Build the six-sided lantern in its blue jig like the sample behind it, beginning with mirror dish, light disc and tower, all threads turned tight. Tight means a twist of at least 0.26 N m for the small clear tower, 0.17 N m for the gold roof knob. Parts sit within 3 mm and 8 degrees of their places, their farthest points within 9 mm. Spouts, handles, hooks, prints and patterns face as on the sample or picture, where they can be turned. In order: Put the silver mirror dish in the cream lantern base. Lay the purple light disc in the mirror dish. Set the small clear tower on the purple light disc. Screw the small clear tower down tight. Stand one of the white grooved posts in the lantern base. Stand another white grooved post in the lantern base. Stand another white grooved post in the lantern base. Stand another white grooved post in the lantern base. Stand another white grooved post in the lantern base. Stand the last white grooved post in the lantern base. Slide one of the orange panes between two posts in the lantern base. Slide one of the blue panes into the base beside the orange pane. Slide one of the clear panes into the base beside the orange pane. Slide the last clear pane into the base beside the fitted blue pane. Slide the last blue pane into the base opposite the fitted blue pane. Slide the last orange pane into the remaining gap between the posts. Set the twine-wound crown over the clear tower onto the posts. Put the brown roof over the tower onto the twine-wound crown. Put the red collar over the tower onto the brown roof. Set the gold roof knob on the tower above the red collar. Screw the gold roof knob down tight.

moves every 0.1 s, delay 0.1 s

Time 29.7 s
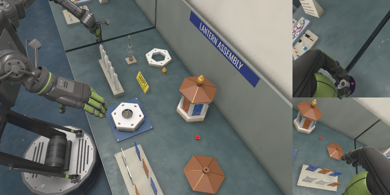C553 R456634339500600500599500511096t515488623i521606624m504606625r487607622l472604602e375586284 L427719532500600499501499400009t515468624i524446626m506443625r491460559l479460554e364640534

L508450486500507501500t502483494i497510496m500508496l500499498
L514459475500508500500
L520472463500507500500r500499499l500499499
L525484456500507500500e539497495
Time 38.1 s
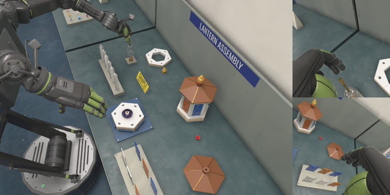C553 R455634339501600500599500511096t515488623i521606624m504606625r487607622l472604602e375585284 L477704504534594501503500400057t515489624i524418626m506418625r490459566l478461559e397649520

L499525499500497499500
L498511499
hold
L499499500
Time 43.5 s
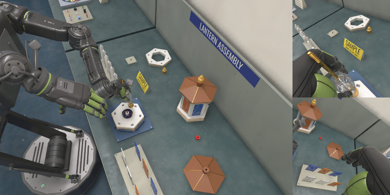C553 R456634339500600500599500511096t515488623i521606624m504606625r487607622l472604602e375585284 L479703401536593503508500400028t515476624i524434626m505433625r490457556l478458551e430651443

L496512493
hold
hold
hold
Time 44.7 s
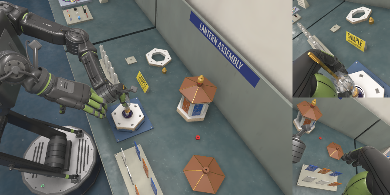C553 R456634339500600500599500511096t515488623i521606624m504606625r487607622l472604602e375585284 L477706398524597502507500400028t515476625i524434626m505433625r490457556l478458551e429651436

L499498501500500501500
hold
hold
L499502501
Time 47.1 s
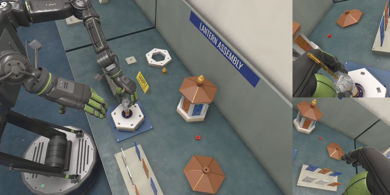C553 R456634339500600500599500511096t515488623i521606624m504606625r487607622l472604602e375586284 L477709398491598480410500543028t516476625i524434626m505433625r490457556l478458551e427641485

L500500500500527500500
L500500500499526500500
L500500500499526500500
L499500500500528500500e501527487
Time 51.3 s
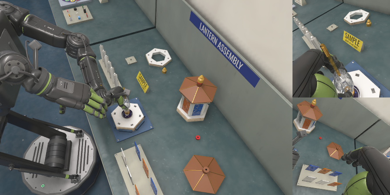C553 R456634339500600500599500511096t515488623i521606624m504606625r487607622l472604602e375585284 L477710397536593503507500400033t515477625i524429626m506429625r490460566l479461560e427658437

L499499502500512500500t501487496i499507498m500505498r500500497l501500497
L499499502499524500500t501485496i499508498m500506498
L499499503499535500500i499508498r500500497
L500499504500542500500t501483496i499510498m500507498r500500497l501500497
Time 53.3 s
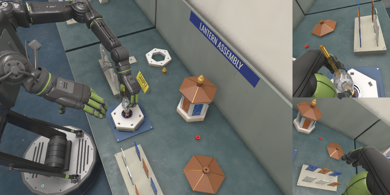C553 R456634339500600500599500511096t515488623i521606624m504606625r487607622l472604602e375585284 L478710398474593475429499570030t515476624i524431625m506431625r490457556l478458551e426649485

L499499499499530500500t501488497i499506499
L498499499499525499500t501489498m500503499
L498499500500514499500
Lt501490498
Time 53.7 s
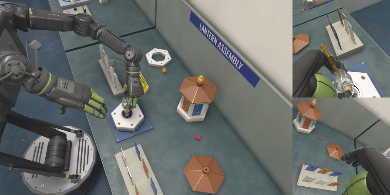C553 R456634339500600500599500511096t515488623i521606624m504606625r487607622l472604602e374586284 L478710398466593486464500593030t515476624i524431626m506431625r490457556l478458551e428657473

Li499505499
hold
Lt501494499i499504499m500502500
Lt500499500i500501500m500501500
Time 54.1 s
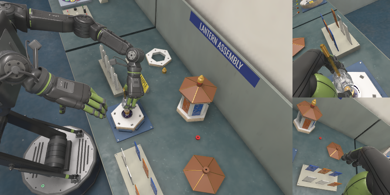C553 R456634339500600500599500511096t515488623i521606624m504606625r487607622l472604602e374586284 L478710398466593488467500595030t515476624i524431626m506430625r490457556l478458551e428657471

L499499501501497500500t500502500i500499500m500499500
L499500502501486500500t500503500i500496500m500496500
L498500502500476499500t500504500i500495500m500495500
L497499503500471499500m500497500
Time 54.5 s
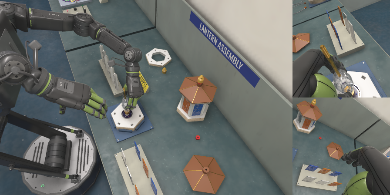C553 R456634339500600500599500511096t515488623i521606624m504606625r487607622l472604602e374586284 L478710398468593484454499589036t514479625i524428626m506428625r490457556l478458551e427657474

L497499503500469500500r500502504l500501504
L498498501499469500500t501501500r500501503l500501503e496484520
L498498500499471500500t501500500r500502506l501502506e497487514
L497499501500472500500r500501504l500500503
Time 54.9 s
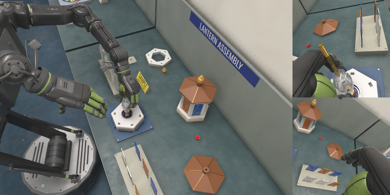C553 R456634339500600500599500511096t515488623i521606624m504606625r487607622l472604602e374585284 L477710398478593471420500560041t515481625i524425626m506426625r490458559l478460554e424653487

L496500501500471500500r500500504l500500503
L497498501500468500500r500500502l500500502
L498499501500465500500r500500502
L498499500500461499500r500500502
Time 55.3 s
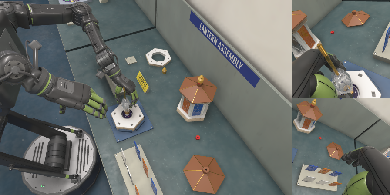C553 R456634339500600500599500511096t515488623i521606624m504606625r487607622l472604602e375585284 L476710398492593465402499519041t515481625i524425626m506426625r490459564l478460558e423653490

L498498500500456499500r500500502l501500501
L498498499500454500500
L497499499500453500500r500501501e509515455
L497500499500453500500l500501501
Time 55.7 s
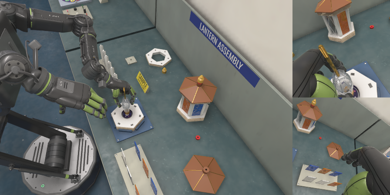C553 R456634339500600500599500511096t515488623i521606624m504606625r487607622l472604602e375585284 L477710398516593467411499455041t515481625i524425626m506426625r490459566l479460559e424662479

L497499499501453500500
L497500498501453501500e505501442
L497500498501453501500e506487444
L497499498501457500500e504482448
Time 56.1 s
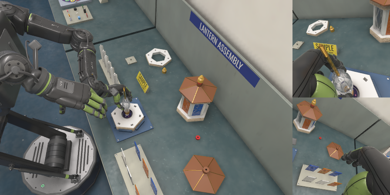C553 R456634339500600500599500511096t515488623i521606624m504606625r487607622l472604602e375585284 L477710397533593485461499408041t515481625i524425626m506426625r490460566l478461560e426666456

L498498499500465500500e503480457
L499498500500475500500e501482469
L499498501500488500500
hold
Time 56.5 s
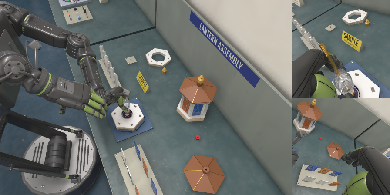C553 R456634339500600500599500511096t515488623i521606624m504606625r487607622l472604602e375585284 L477710397536593502507500400041t515481625i524425626m506426625r490460566l478461560e427658438

hold
hold
Lt500494500i500506500m500505500
L499500501500501500500
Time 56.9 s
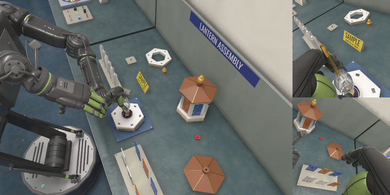C553 R456634339500600500599500511096t515488623i521606624m504606625r487607622l472604602e375585284 L477710397536593502508500400040t515481625i524426626m506426625r490460566l478461560e427658437

Lt500495500m500505500
L498499501500502500500t500498499i500502499m500501499r500500499l500500499
L498499501500512500500t501490497i499505498m500503498r500500498l501499498
L499499502499524500500t501484496i499508498m500506498r500500497l501500497
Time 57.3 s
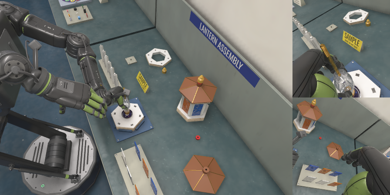C553 R456634339500600500599500511096t515488623i521606624m504606625r487607622l472604602e375585284 L477710398536593501504500400032t516476624i524430626m506429625r490460566l478461559e427658438

L499499503499535500500t501481494i499511497m500509497r500500497l501499497
L500499504500542500500t501478493i498513497m500511497r500500497
L500499504500546500500r500500497l501500498
L500499504500546500500i498513497m499511497r500500497l500500498
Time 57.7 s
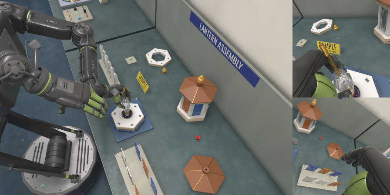C553 R456634339500600500599500511096t515488623i521606624m504606625r487607622l472604602e375585284 L477710398531593482450500413029t516474624i524431625m506430624r490460562l479460556e430657455

L501499503499546500500r500500497l500500498
L501499503499546501500t501480494i499512497m500509497r500500497l500500498
L501499502500546500500t501482496i499510498m500508498r500499497l500499498e490486542
L501500502500545500500t500484496m500507498l500499498
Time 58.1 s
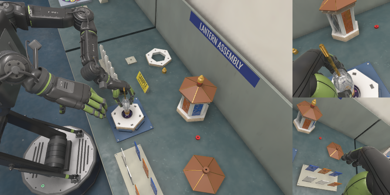C553 R456634339500600500599500511096t515488623i521606624m504606625r487607622l472604602e375585284 L477710398511593466406499466028t516474624i524431625m506431624r490460559l479460553e428652477

L501500501499542501500t500486496i499509498m500506498
L501500501499539501500t500489497i499508498m500506498r499499499l500499499e499479511
L501500500499534501500t500490498m500506499
L500500500499527501500r500498499
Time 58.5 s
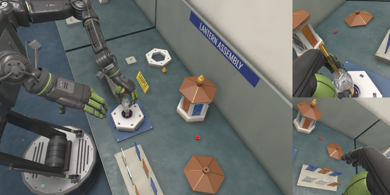C553 R456634339500600500599500511096t515488623i521606624m504606625r487607622l472604602e375585284 L477710399490593466404499528029t515474624i524430626m506430625r490459557l478459551e425644488

L500500500500523500500t500488497m500507498
L501500500500521500500
L501500500500522501500t501488497m500506498e500523494
L501500499500526500500e498540490
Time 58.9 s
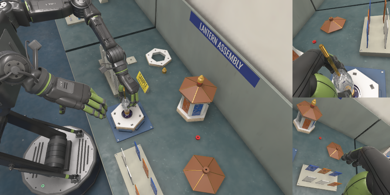C553 R456634339500600500599500511096t515488623i521606624m504606625r487607622l472604602e374586284 L477710399479593471419500559029t515475624i524431625m506430625r490457556l478458551e426640487

L501500499500529500500t501487497e499542481
L500500499499530500500e502532473
L499499499499530500500
L499499499500525500500t500486496
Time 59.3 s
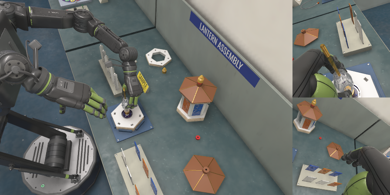C553 R456634339500600500599500511096t515488623i521606624m504606625r487607622l472604602e375585284 L478710398468593482451500587029t515475624i524431625m506431624r490457556l478458551e426656480

L498499500500514499500
L498499501500505499500
L498499501t501484496i499508498m500506498
Lt501483496i499509498m500507498
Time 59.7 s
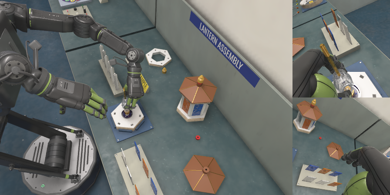C553 R456634339500600500599500511096t515488623i521606624m504606625r487607622l472604602e374585284 L478710398466593488468500595029t515475624i524431625m506431624r490457556l478458551e428657471

Lt501489498i499506499m500505499
Lt500498500i500501500m500501500
L499499501500496500500t500502500i500498500m500499500
L498500502501486500500t500503500i500496500m500496500
L498500503500476500500t500503500
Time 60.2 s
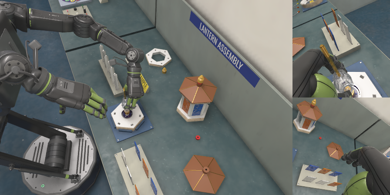C553 R456634339500600500599500511096t515488623i521606624m504606625r487607622l472604602e374585284 L478710398466593487465500594032t514477624i524430625m506430625r490457556l478458551e428657472

L498499503500471499500
L498499502500470499500t501502500i500498500r500502503l500501503
L498498501499470500500r500502506
L497498501499470500500m501499500r500502506l501503504
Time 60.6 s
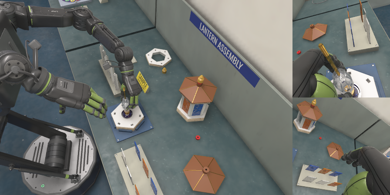C553 R456634339500600500599500511096t515488623i521606624m504606625r487607622l472604602e374585284 L477711398474594476431500573038t514479624i524427625m506426625r490458557l478459552e424655485

L497499501500471500500t500501500r500500502l501501504
L497499501500471501500r500500502l500501504
L497499501500468500500r500500502e497513499
L498499501500465500500l500500502
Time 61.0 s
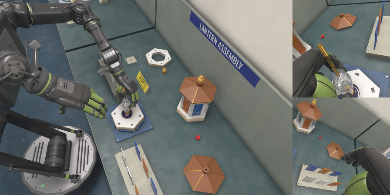C553 R456634339500600500599500511096t515488623i521606624m504606625r487607622l472604602e375585284 L477710398486593467407499537040t515480624i524426625m507426625r491460562l479461557e423652490

L498498500500461499500r500500502
L498498500500457499500r500500502
L497499499500454500500e508518463
L497499499500453500500
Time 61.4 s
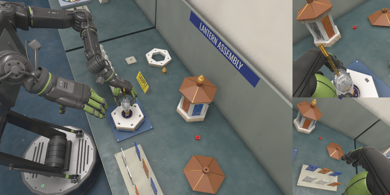C553 R456634339500600500599500511096t515488623i521606624m504606625r487607622l472604602e375585284 L477710398507593464402500481040t515481624i524426625m507425625r491460565l478461559e423661483

L497499499501453500500e508513448
L497500499501452500500
L497500498501453500500e505501442
L497500498500453501500e506488443
